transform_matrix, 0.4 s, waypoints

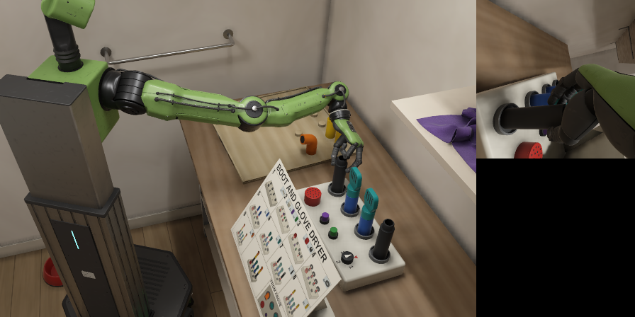R 175 -774 164, -54 23 -81, -49 -87 8, 34, tips 9 23 123, 26 70 125, 7 74 126, -10 43 56. Base. Camera -972 -755 1187, 72 20 -67, 25 -97 -2
matrix: 0.685 -0.486 -0.543 0.175 -0.435 -0.870 0.230 -0.774 -0.585 0.079 -0.807 0.164; gripper: 0.034; thumb: 0.009 0.023 0.123; index: 0.026 0.070 0.125; middle: 0.007 0.074 0.126; ring: -0.010 0.043 0.056
base: 0.000 0.000 0.000

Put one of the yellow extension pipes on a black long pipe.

matrix: 0.682 -0.488 -0.545 0.175 -0.436 -0.869 0.233 -0.774 -0.587 0.078 -0.806 0.164; gripper: 0.051; thumb: 0.014 0.014 0.125; index: 0.024 0.079 0.125; middle: 0.006 0.079 0.126; ring: -0.010 0.042 0.062
